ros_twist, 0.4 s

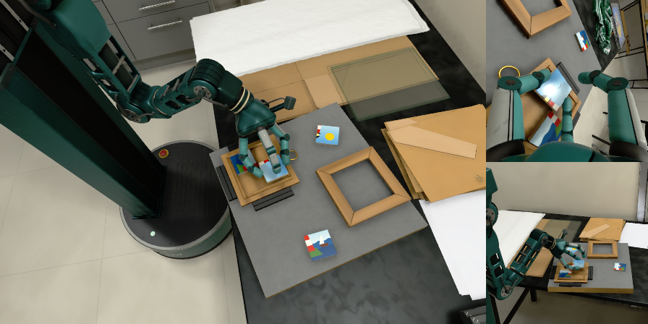R 444 -206 88, 31 -74 -59, -72 -59 37, 54, tips 0 -38 153, 25 15 150, -34 19 152. Base. Camera 449 -520 696, -11 48 -87, 99 -1 -13

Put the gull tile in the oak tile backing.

twist: {linear: {x: 0.001, y: 0.003, z: -0.011}, angular: {x: 0.00, y: 0.00, z: 0.00}}
gripper: {position: 0.039}
thumb: {thumb_x: 0.000, thumb_y: 0.000, thumb_z: 0.000}
index: {index_x: 0.000, index_y: 0.000, index_z: 0.000}
middle: {middle_x: 0.000, middle_y: 0.000, middle_z: 0.000}
cmd_vel: {linear: {x: 0.000, y: 0.000}, angular: {z: 0.000}}
